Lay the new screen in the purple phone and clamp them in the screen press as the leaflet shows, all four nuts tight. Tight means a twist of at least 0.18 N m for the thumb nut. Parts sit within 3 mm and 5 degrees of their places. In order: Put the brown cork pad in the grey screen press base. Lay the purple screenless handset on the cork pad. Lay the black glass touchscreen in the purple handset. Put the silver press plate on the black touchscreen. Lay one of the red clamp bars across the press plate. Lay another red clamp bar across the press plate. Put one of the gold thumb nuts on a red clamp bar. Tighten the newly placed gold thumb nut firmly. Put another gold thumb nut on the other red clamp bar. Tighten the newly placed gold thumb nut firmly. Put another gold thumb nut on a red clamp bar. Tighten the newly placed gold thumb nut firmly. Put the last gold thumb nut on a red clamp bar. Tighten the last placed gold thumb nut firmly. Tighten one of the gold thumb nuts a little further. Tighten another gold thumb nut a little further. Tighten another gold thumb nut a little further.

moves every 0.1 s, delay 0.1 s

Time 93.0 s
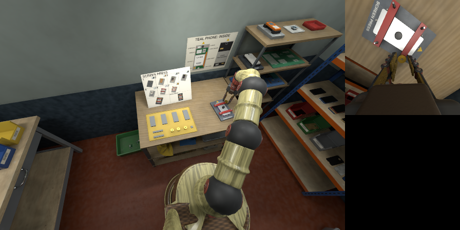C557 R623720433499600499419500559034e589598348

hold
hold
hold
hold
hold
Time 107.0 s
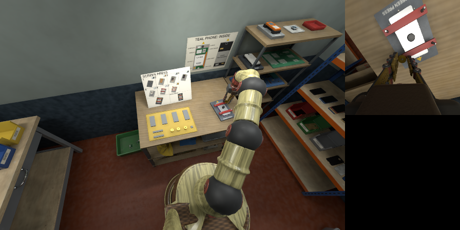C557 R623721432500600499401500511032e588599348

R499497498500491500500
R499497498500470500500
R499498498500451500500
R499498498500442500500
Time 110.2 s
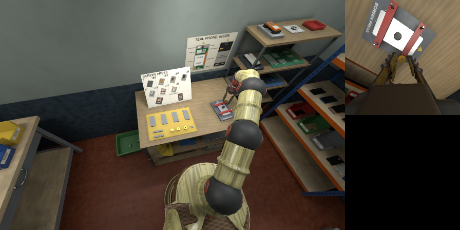C557 R623720432500600499420501559034e588599348

hold
R499498499500500500483
hold
hold
hold
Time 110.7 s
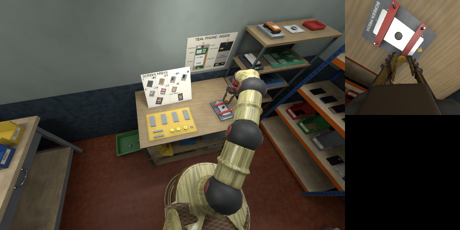C557 R623720433500600499419501559034e588599348

hold
hold
hold
R498497499500500500491
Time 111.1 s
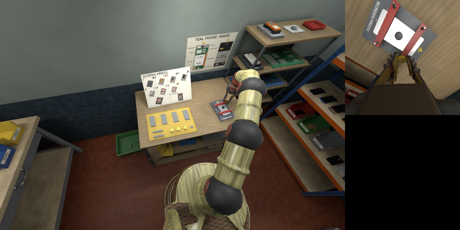C557 R623721432500600499419501559025e588599348

hold
hold
R499497499500509500500
R499497499501530500500
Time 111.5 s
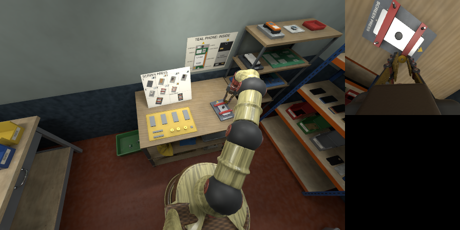C557 R622721432500600499419501559024e588599348

R499497499501549500500
R499497499500558500500
R499497499500559500500
R499497499500559500500
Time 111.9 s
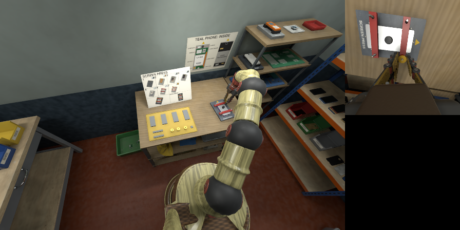C557 R623721432500600499463501593024e588599348

R499497499500559500500
R499498499500560500500
R499498499500560500500
R499497498500560500500
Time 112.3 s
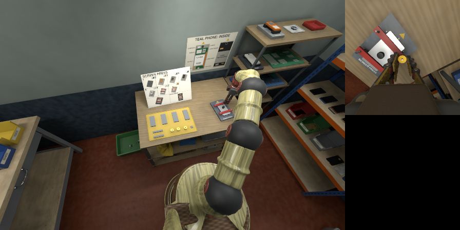C557 R623721432500600499542501591024e588599348

R499497498500560500500
R499497498500560500500
R499497498500559500500
R499498498500559500500
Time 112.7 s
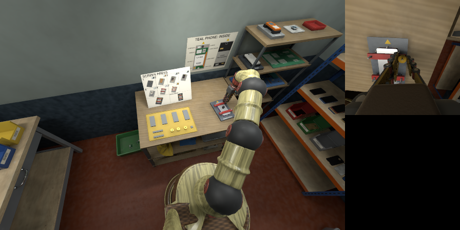C557 R623721432500600499595500530024e588599348

R498498498500559500500
R498497498500560500500
R498497498500560500500
R498497498500560500500
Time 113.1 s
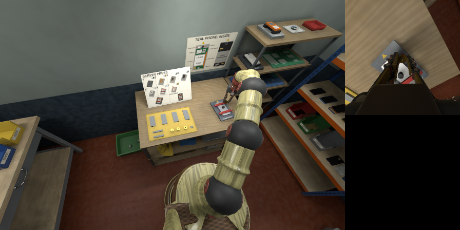C557 R623721432500600499587500451024e588599348

R498497498500559500500
R498497498500559500500
R498497498500560500500
R498497499500560500500
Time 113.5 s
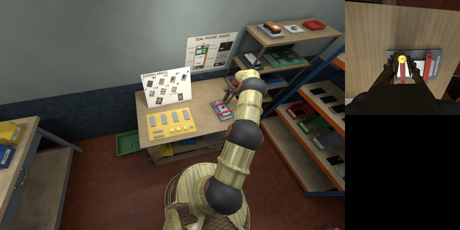C557 R623721432500600499524499403024e588599347

R498497499500560500500
R498497499500559500500
R498497499500559500500
R498497499500559500500
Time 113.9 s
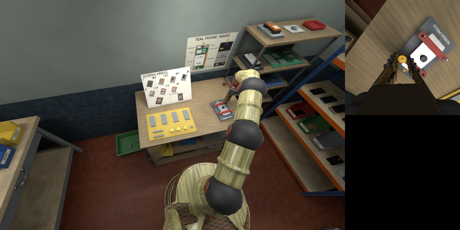C557 R623721432500600499445499417024e588599348

R498497499500560500500
R498497499500560500500
R498497499500551500500
R498497499500530500500
